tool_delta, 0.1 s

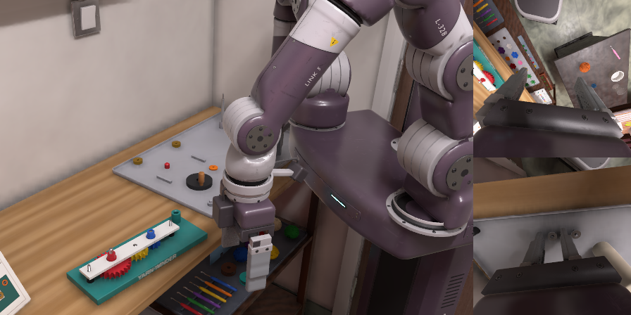R 144 719 1333, 0 100 0, -49 0 -87, 33. L 33 509 601, 0 100 0, 36 0 -93, 94. Base. Camera 743, 2 48 87, 100 -5 0

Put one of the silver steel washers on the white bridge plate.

R500501500500500500467 L500500500500500500500 B500500500
